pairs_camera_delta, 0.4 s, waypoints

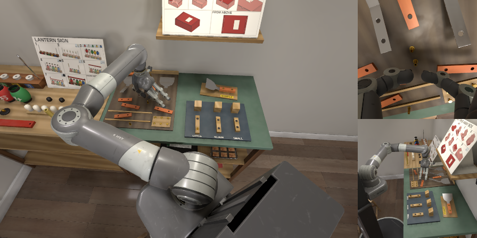R -186 -125 942, 2 57 82, 92 31 -24, 13, tips 0 -19 158, 30 125 157, 0 17 160, -30 125 157. Base. Head -40 56. Camera 771, 0 -56 -83

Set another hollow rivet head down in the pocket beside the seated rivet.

position x=-2 y=+18 z=+30 rotation rx=+0.4 ry=+0.1 rz=+0.9 thumb thumb_x=+0 thumb_y=+0 thumb_z=+0 index index_x=+0 index_y=+0 index_z=+0 middle middle_x=+0 middle_y=+1 middle_z=+0 ring ring_x=+0 ring_y=+0 ring_z=+0 | base forward=+0 left=+0 turn_left=+0.0
